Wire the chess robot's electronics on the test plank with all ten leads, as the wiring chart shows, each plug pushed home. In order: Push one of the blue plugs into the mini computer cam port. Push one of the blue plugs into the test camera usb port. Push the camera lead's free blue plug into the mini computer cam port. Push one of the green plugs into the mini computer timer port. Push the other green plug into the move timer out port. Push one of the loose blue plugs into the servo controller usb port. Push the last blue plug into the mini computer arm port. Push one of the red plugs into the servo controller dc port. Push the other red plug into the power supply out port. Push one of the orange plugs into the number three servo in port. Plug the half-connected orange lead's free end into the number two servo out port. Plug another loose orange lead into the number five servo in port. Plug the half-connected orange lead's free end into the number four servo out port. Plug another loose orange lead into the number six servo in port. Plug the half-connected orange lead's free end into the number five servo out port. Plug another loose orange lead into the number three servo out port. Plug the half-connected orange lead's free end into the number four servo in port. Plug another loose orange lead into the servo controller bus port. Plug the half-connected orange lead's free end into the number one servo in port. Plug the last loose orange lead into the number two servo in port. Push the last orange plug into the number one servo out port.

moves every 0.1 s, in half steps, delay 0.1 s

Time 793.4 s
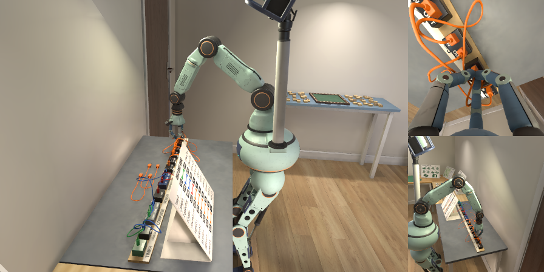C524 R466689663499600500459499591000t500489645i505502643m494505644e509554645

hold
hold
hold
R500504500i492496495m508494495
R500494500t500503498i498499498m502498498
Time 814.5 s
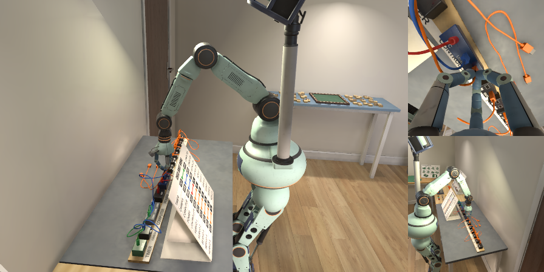C524 R457690572499600499458501591000t500490645i506504644m495505643e502554577

hold
R500502500t500506497i493496496m506495497
R500492500t500499499i501501499m498499500
R500484500t500491501i510506502m489505503
R500476500t500488502i514508503m486506503
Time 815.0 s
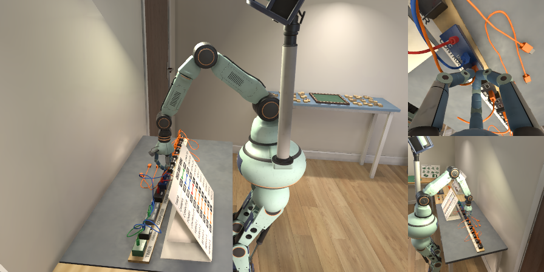C524 R457688572499600499458500591005t500487645i508505644m492505644e503552577

R500468500t500488501m487507502
R500462500t500492501m493504501
R500452500
R500444500t500501500
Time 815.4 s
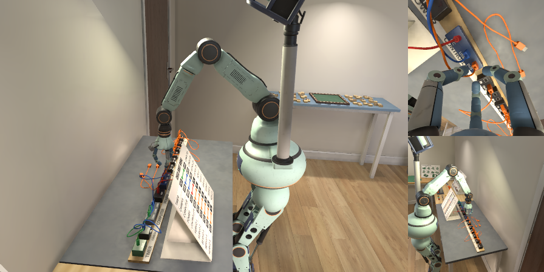C524 R457680572499600499458500591031t500475647i520511647m480512647e508547577

R500446500
R500456500
R498474500
hold
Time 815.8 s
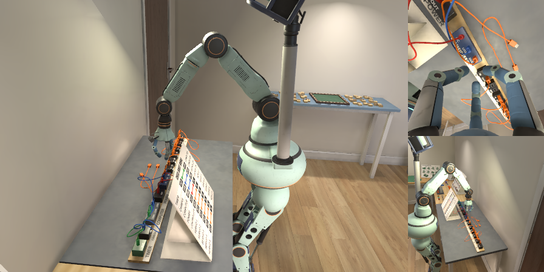C524 R457670572499600499458500591030t500477647i520512647m480512647e513542578

R500500500
hold
R498496500500502500500t500501500i498499500m501499500
R492478502496506507500i499500500
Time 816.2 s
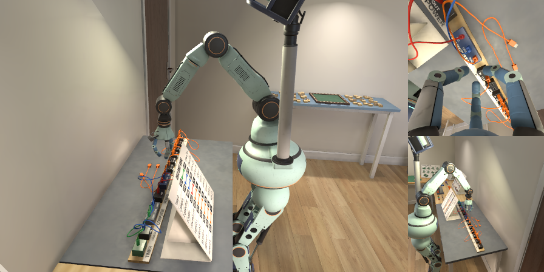C524 R457670572499600499458500591030t500477647i520512647m480512647e513541578

R484466504490514517500
R471490507482530527500
R457524508477542532500i501500500
R457536510484542528500
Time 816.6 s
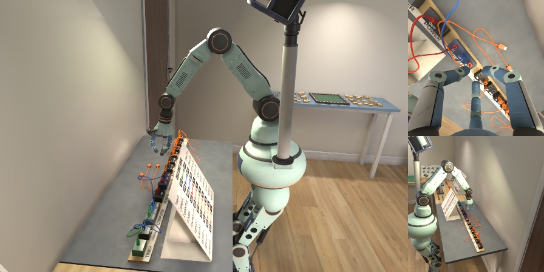C524 R451668572480597489477506597028t500478647i519511647m481511647e515539581

R465530508493534524500
R472526503497532523500
R474524502501530522500
R478522503508524517500
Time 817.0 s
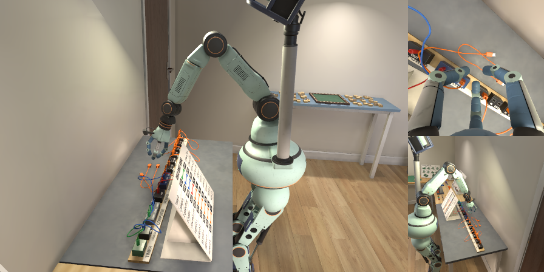C524 R443674574462592493500507600028t500478647i520511647m481511647e512543580

R482518504513520511500
R482516502512520509500
R482516500514520509500
R479514499512520509500
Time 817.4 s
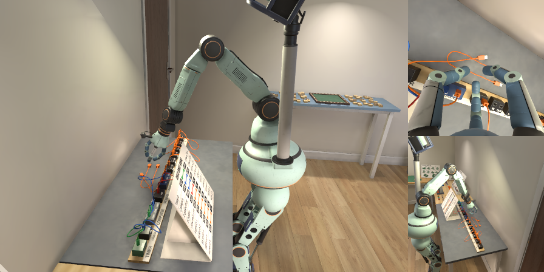C524 R439678575455589507515499599028t500478647i520511647m481511647e508547576

R467524501521530511500
R453536503534544513500
R447546502537554508500
R447552500532556505500
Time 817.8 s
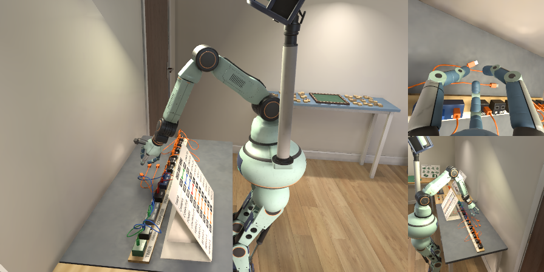C524 R429685576456581539544482588028t500478647i520511647m481511647e500560565

R463558500522544499500
R482560500512526497500
R494544499506512499500
hold
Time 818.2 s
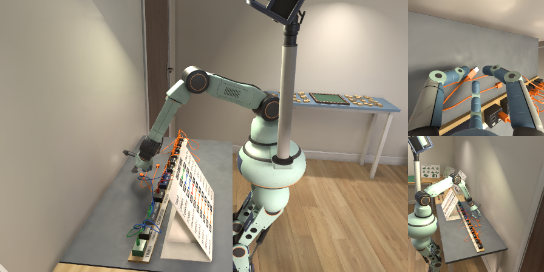C524 R425696577468577556562472573028t500478647i520511647m481511647e492578558

hold
hold
hold
R505508511500498500500
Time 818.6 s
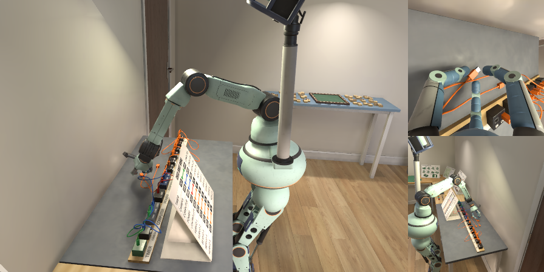C524 R425696577468576556562473573028t500478647i520511647m481511647e492578558

R511516520
R508522517
R504526507
R500524502
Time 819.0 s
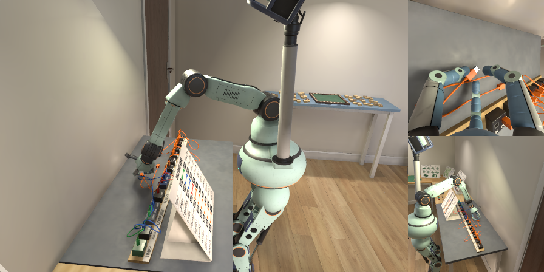C524 R426701580468576556562472574028t500478647i520511647m481511647e491581559

R500520500
hold
R500504500
Rm497500501
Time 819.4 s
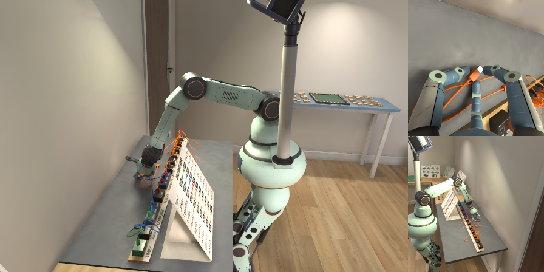C524 R426703580468576556562472574027t500478647i520511647m483511646e491583559

hold
Rt500505500i495497500m501498501
Rm502497501
R499504502t500505500i495497500
Rt500505500i495497500m503497501
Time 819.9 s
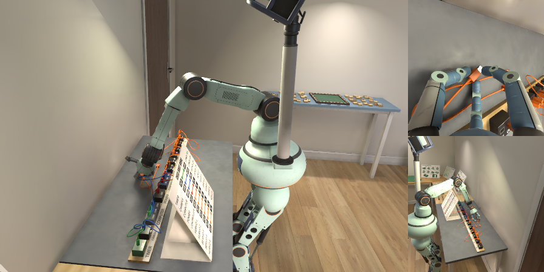C524 R426704580468576556562472574020t500482647i516509647m485510646e491583559

R498504500t500501500i495497500m503497501
Rt500499500i495497500m498499501
Ri495497500m497499500
Ri495497500
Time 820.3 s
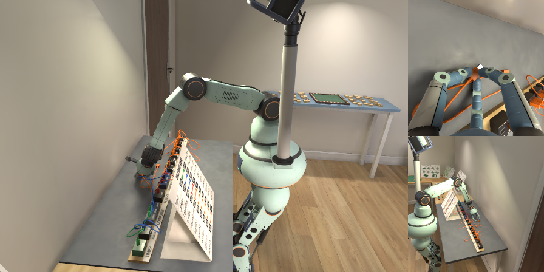C524 R426704580468576556562472574014t500483647i511506647m488510647e491583559

Ri494497499
Ri494497499
Rt500501500i498499499m499497500
Rt500505498i494496496m504495498
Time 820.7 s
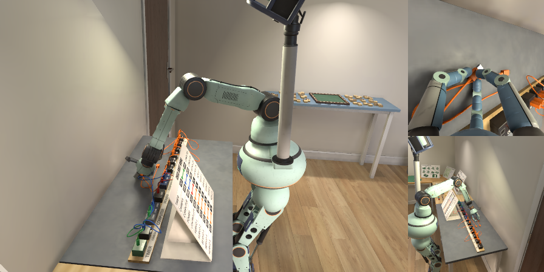C524 R426704580468576556562472574012t500482647i506504647m487510646e491583559

Rt500507497i492495495m506494497
hold
hold
Rt500506498i492495495m506494497
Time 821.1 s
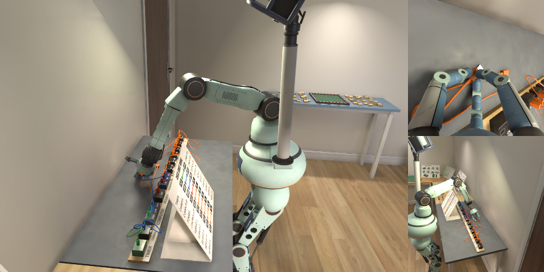C524 R426704580467576556562472574009t500484646i506503647m488509646e491583559

R502488501498498500500t500507497i491495494m507494496
R503458503494494501500i490494494m508493496
R503434514482484502500t500508496i495497497m508493495
R514430532466470502500i498499499
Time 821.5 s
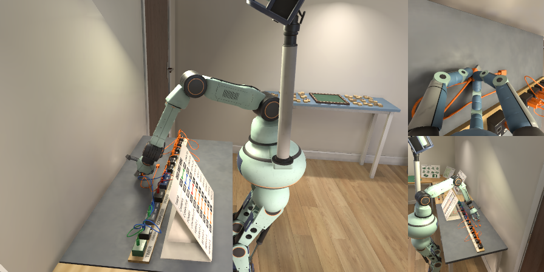C524 R426698580465578552559475577005t500484646i501500644m488509646e493573563

R523438544452462499500
R526450547447462494500i499500500m508492495
R520462542451466493500
R520478534463474492500
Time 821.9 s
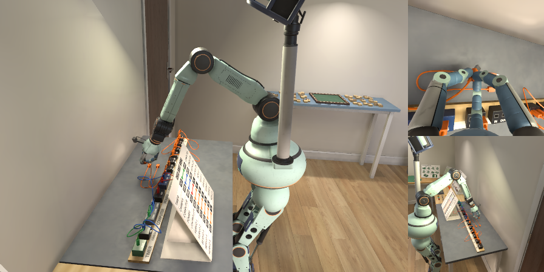C524 R430686588457589514536503593005t500485646i501501644m488509646e502554583

R519492526475480489500m508491495
R516496523477482489500
R514496525477482489500t500505498i502501501m505492496
R514500534473472482500t499506497m506491495
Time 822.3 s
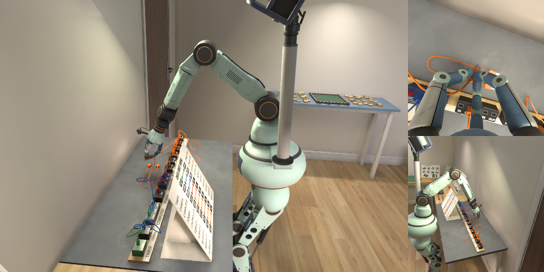C524 R434683593463592489522520595005t500485646i501501644m488509646e504553594

R520506542469462472500t499507497i501501501m507490495
R527510545473454463500t499508496i498499499m508490494
R530508540482452459500t499509496i498499499
R534500531494450456500t499508496
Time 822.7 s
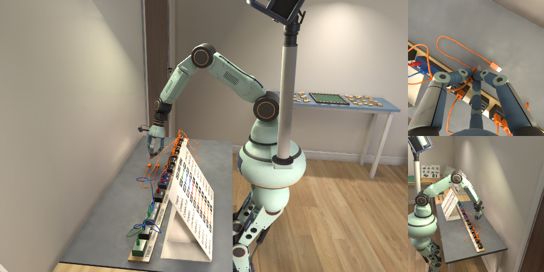C524 R440684601490593464500536593006t500484646i502501645m488508646e500563606

R536492520502450454500i499499500m507491495
R535486510510454455500
R536482506516456453500
R539488501521460450500
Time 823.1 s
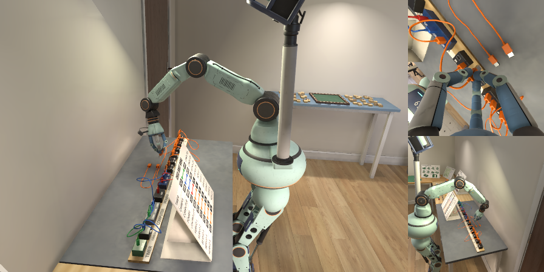C524 R449682606533590471480536591006t500484646i502501645m488508646e493574604

R539502499523464449500
R524526498516476463500
R509548496508488482500
R503540497503496493500t499507497i501500500m506492496
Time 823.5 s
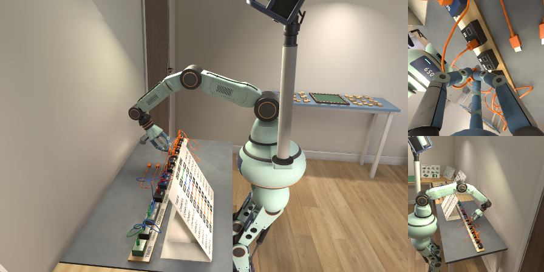C524 R457684607562578493471532590006t500484646i502501645m488508646e488588598

Rt499506497m505493496
hold
R500500498500498500500
hold
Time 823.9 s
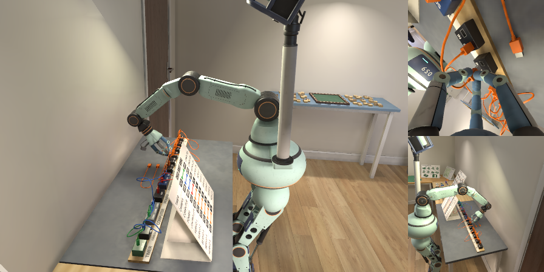C524 R457687607564577494470532590007t500484646i503501645m488509646e487590598

R500502500
R502508500503502497500
R504514499505504497500
R502514500
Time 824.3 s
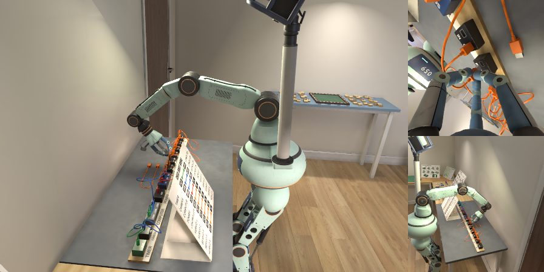C524 R458689607565576495471531591007t500484646i503501645m488509646e487592598

R500508500
R500506500
R500506500
hold
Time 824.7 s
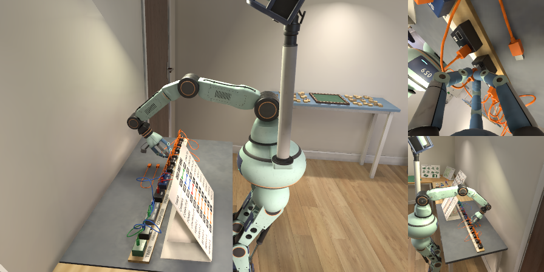C524 R458691607565576495472530591007t500484646i503501645m488509646e486593598

R500504500
R500504500
hold
R500502500
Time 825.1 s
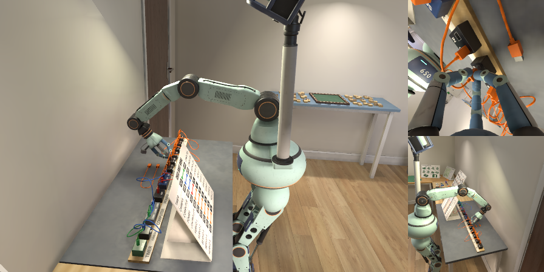C524 R458691607565576495472530591007t500484646i503501645m488509646e486593598

hold
hold
R500502500500500502500t499507497m507492496
R502504500501500504500t499510495i495497497m510489493
R502508500501500504500t499515493i489494493m516486489
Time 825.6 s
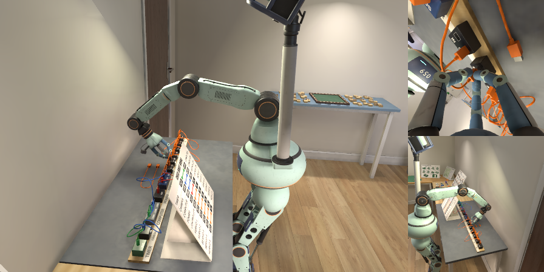C524 R458692607564577495472530591006t500484646i503501645m488508645e486593598

R502510500501500504500t499516492i489494492m517486488
R502510500t499516492i490494493
R502508500500500502500t499515492
hold
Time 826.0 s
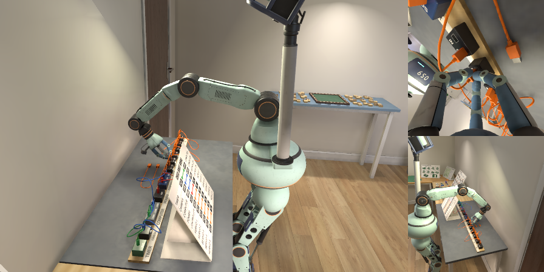C524 R457693607562578495471529591005t500485646i501501644m488508645e486592597

hold
Rt499511495i493496496m513489492
R504502501t500504499i498499499m504496498
R504496501499500506500t500499500i501501500m499500500
R504490499501500514500t500497500i503502500m497502500
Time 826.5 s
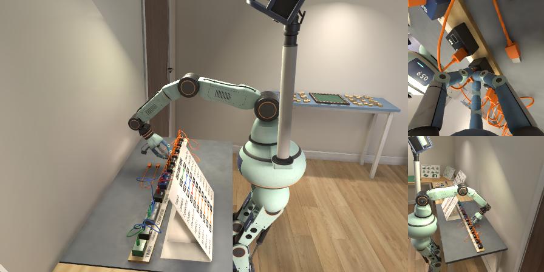C524 R458693607562578495471528591006t500484646i502501644m487508646e487590598

R506480499501498529500t500495499i505503500m496502500
R508472498502498543500t500494499i514508501m494502500
R512472499503498555500t500496500i513508502
R514480499502498561500t500500501i511506502m499500501
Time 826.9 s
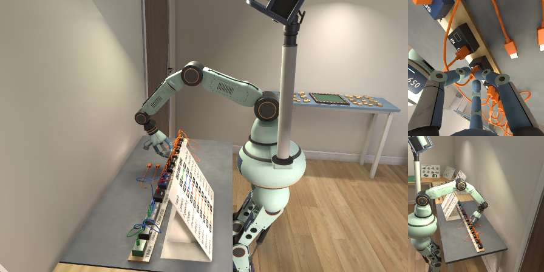C524 R458689606540591497464519591019t500478645i509505645m483511646e495567597

R514486499502496559500t500502501
R514490499502496553500
R508494498503498530500
R502498500501500512500
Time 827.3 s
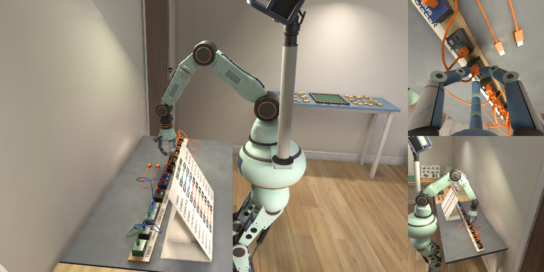C524 R461687606501600499458501591024t500480646i517510646m482510647e505551596

Ri501501500
R500500500
hold
hold
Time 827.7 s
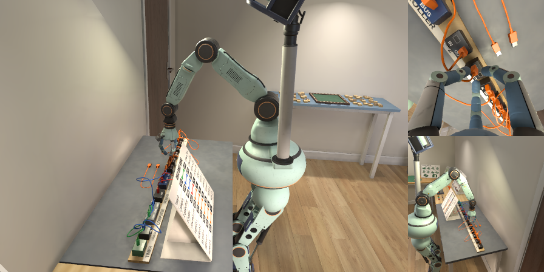C524 R460686606499600500458500591025t500480646i518510646m482510647e506551596

hold
hold
Rt500505500i494497500m504497500
R502500501i492495500
Rt500505500i496498500m504497500
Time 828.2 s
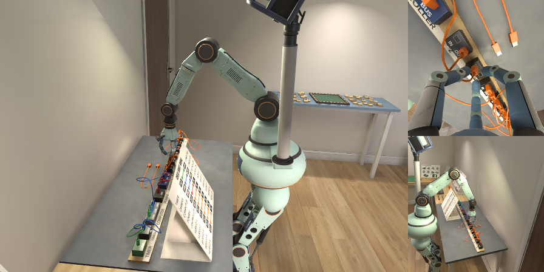C524 R460686606499600499458500591021t500482647i516509646m484509647e506551597

R500502502t500505500i496497500m505498500
Rt500502499i498499499m503499499
R500506500t500501500i499500500m501500500
R500508500t500503499i497498498m503498498
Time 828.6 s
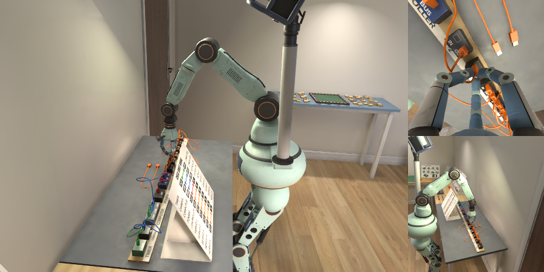C524 R460687607499600499458500591010t500487646i511506646m489507646e506551597

R500510500t500507497i492495496m508495496
R500510500t500500501i500500501m500500501
R500512500t500501500i499500500m501499500
R500516500t500505498i496498498m505496498
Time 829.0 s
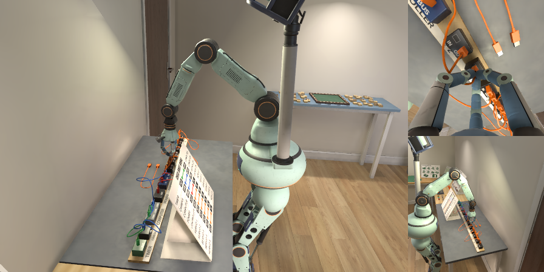C524 R461688607499600500458500591004t500489646i508504645m492505644e505552597

R500518500t500510495i489494493m510494495
R500520500
hold
hold
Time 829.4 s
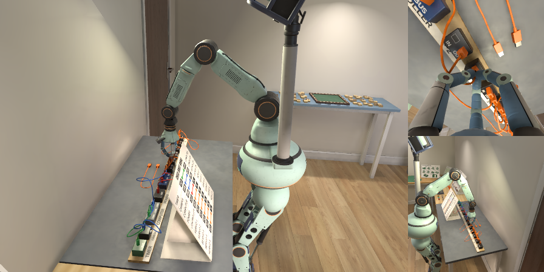C524 R461690607499600499458500591001t500490645i506504644m494505644e504553597

R498502500t500508496i492495495m507494496
R498494500t500502498i499499498m501498499
R500484500t500493500i508504501m492503501
R500474500t500488501i513507502m487506502
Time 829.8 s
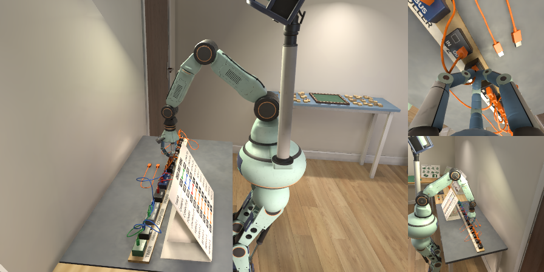C524 R461689607499600499458500591002t500489645i506504644m493505644e505552597

R500468500t500487502i513507504m486507503
R500462500t500490501i508505502m492505502
R500452500m497502501
R502444500t500497500
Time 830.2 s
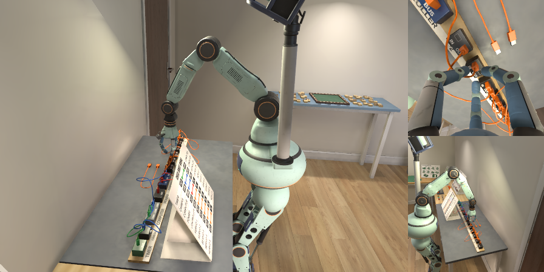C524 R460681607499600500458500591030t500476647i519511647m480512646e509546596

R500446500t500501500
R500456500t500502500
R500474500t500503500
hold
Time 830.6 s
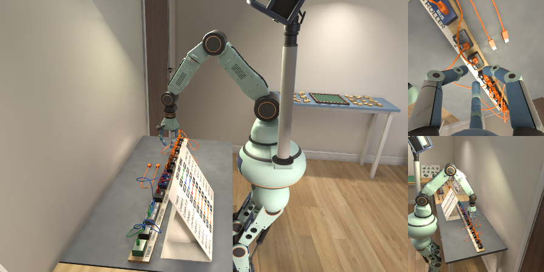C524 R461671607499600500458500591030t500476646i519511647m480512647e515541595

hold
hold
hold
hold
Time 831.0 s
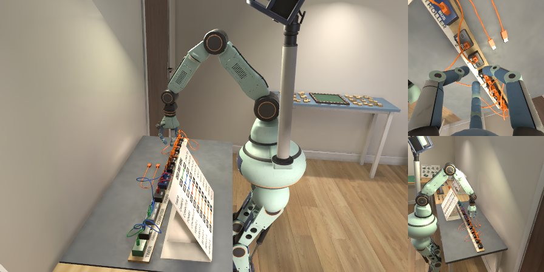C524 R461670607499600499458500591029t500477647i519511647m480512647e515541595

hold
hold
R496478499498508509500
R489462498496518519500
R483484496492532529500
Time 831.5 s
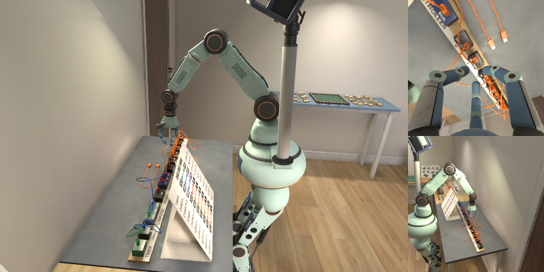C524 R460667606494600499462499592029t500477647i519511647m480512647e518538595

R474518494487546534500
R472530496491550531500
R476530495498550527500
R482526494504546524500
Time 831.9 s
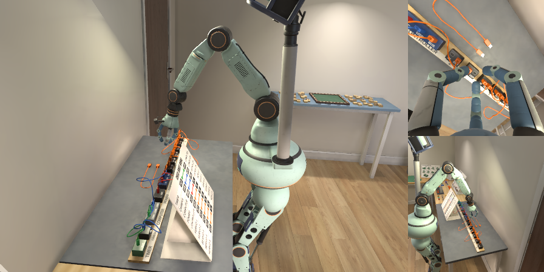C524 R454670605472596498493500600029t500477647i519511647m480512647e518538595

R484524493509540521500
R484518493514534515500
R482518494515534513500
R478524493524542513500
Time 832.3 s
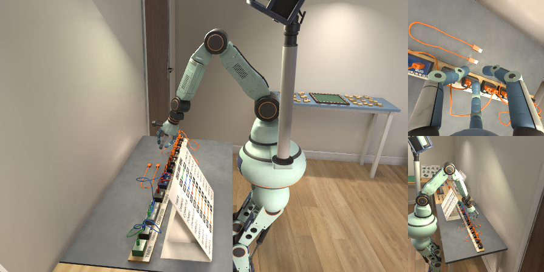C524 R450675605460591514523495597029t500477647i519512647m480512647e513542589

R471530490532550513500
R471532490537556510500
R471532490537560508500
R469532489532564507500
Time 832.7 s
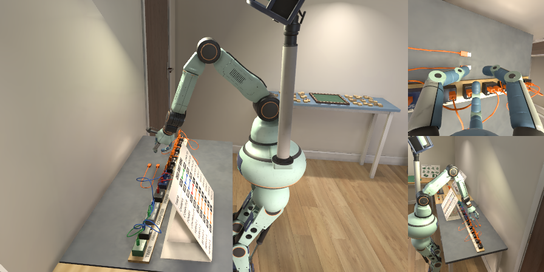C524 R444681604465580548558478578029t500477647i519512647m480512647e502555576

R469534489528566506500
R471536490519566502500
R471540492511564502500
R482548494504548501500
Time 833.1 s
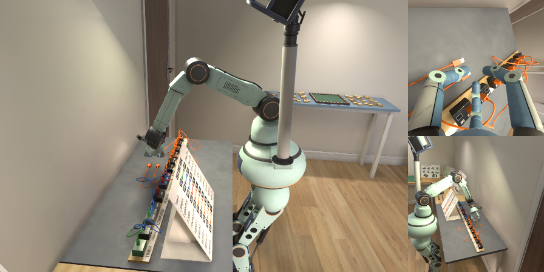C524 R438688603495570571588469537029t500477647i519512647m480512647e491577568

R493552497500528500500
R498534500500512500500
R498514500
R500502500500500500500
